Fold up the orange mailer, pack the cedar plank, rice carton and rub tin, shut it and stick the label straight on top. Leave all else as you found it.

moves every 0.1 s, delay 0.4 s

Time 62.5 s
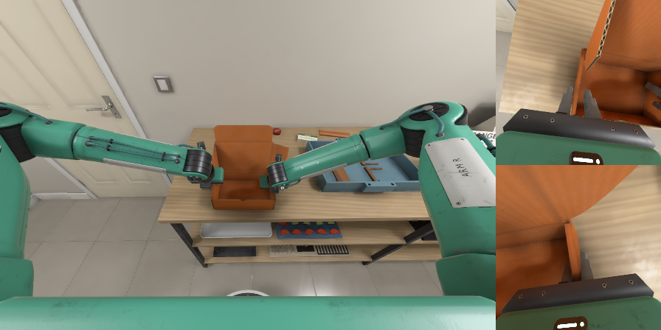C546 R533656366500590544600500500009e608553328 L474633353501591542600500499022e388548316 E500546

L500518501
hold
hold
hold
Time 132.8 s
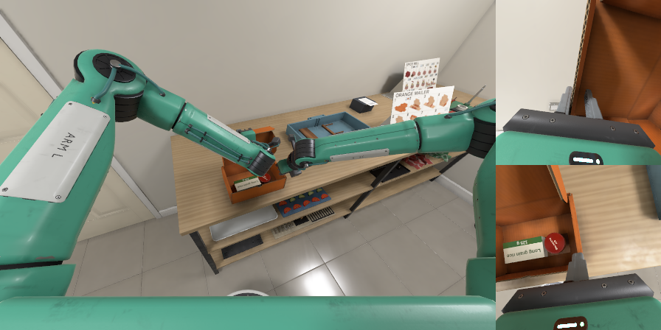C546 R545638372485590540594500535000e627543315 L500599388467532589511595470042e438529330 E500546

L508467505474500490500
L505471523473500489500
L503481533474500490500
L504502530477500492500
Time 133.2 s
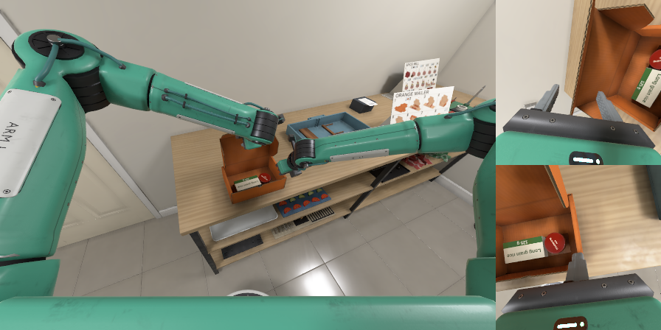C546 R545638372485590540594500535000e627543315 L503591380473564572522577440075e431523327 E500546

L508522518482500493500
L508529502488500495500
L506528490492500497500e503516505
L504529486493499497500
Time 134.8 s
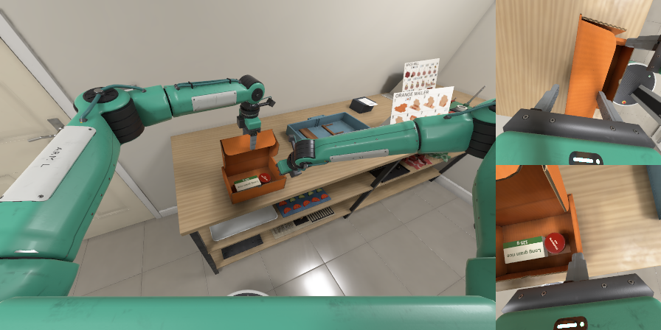C546 R545638372485590540594500534000e627543315 L510608388499600504534504406075e433546333 E500546

L499510500502500501460
L498510503501499501462
L498508503
L499505501500500500500
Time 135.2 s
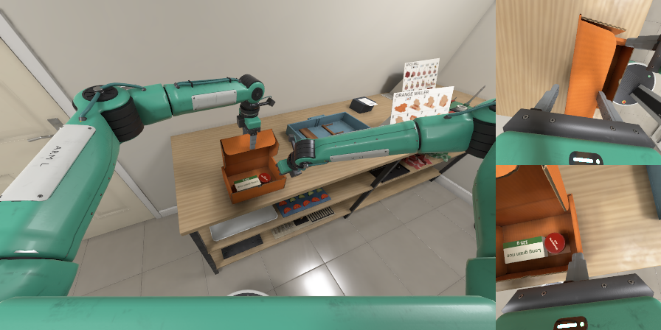C546 R545638372485590540594500534000e627543315 L510608387498600505534506406061e433547333 E500546

hold
hold
L503504490502500501528
L507505480504500501500
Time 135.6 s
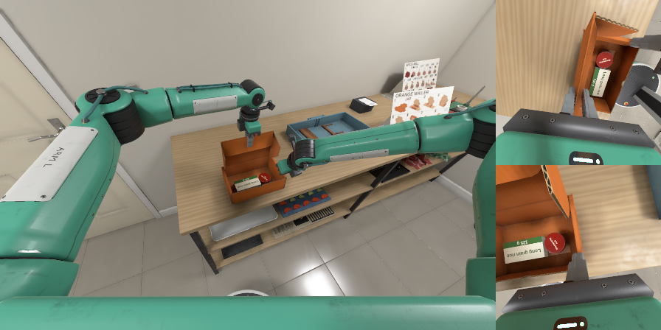C546 R545638372485590540594500534000e627543315 L510611388497600507535507407014e433548333 E500546

L508504476504500501500
R501507499 L507503478504500502500e499494499
R501504498 L508505477505500502500e501492499
R501500497 L509507477506500502500e503496500
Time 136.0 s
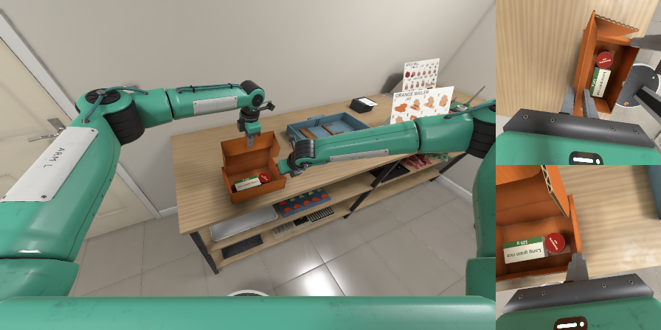C546 R545638372485590540594500534000e627543315 L510612387497600508534508406027e433548333 E500546

R502494495 L509512477507500503500
R505487492 L508516478509501503500
R516480489 L507519481511501504500
R529476489e529499475 L506521483513500505500
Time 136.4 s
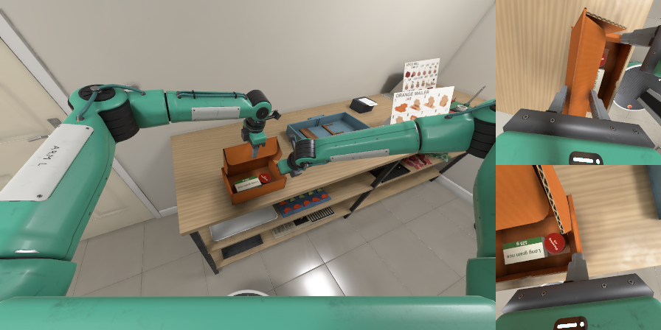C546 R546638371485590540594500535000e628543315 L514615376494599516534517408043e431545332 E500546

R539478495e535503469 L505523486511500505500
R540483500e529500471 L504522488507501503500
R525490502 L502518491499501500500
R507496501 L501513493493500497500
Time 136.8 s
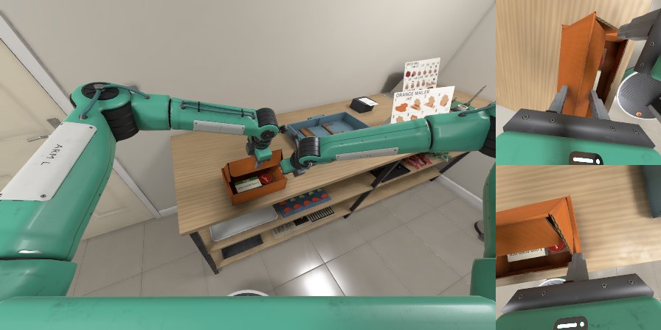C546 R551632368485591540594500534000e636541308 L517621368489595530533532411043e436545332 E500546

R499499500 L499507496493500497500
hold
hold
hold
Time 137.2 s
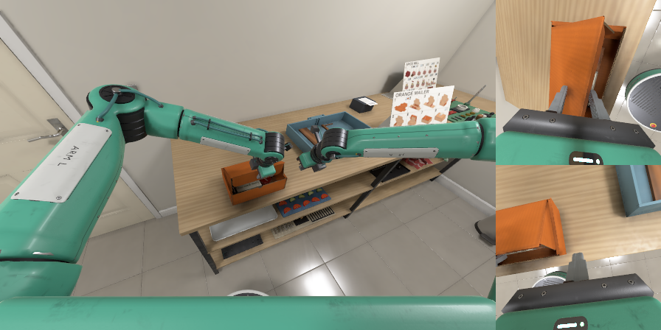C546 R563626368485590540594501535000e643540300 L518629364486591538531540414043e437547333 E500546

hold
hold
R497500499
hold
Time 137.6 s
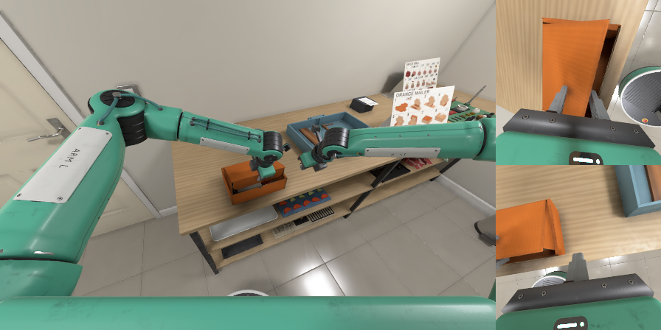C546 R563626368485591540594500534000e644540299 L519630363488594532532535412043e437549333 E500546

hold
hold
L504508488490500496513
L507515478480500493500e494521501
R499499499 L505519480477500491500e493527501
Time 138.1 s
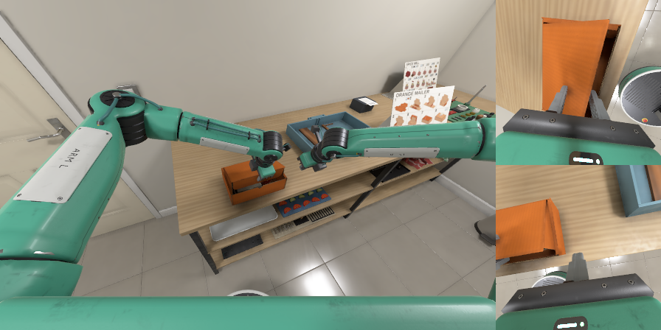C546 R563626368485591540594500535000e643540300 L519630363488594532532534412043e437549333 E500546

L503519488480500492500e492526500
L500521494488500495500
L499521497495500498500
L499514498
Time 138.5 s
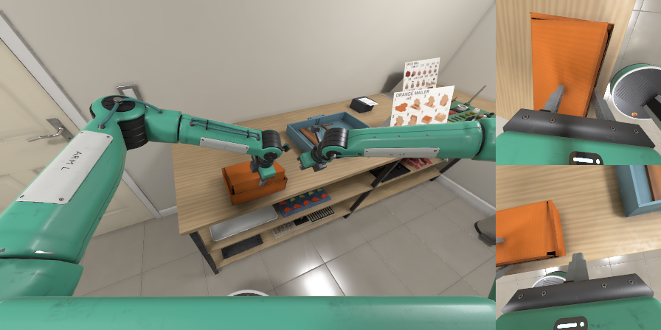C546 R563626368485591540594500534000e643540300 L521634357494599515534516407056e434555333 E500546

hold
hold
hold
hold
